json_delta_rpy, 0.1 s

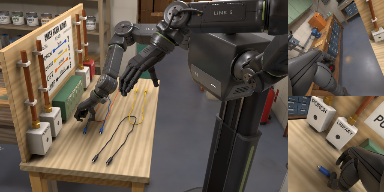R 556 -237 45, 5 12 -99, 92 -39 0, 11, tips 14 22 90, 15 55 91, 6 36 62, -8 34 55, -17 32 50. L 495 187 407, 0 0 -100, -100 0 0, 81, tips 13 10 103, 18 -89 104, 3 -90 105, -11 -90 102, -24 -88 86. Base. Camera 775 786 735, -39 -79 -47, -91 42 4

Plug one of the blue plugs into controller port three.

{"right": {"position": {"x": 1.4, "y": 2.5, "z": -5.2}, "grip": 0.15}}
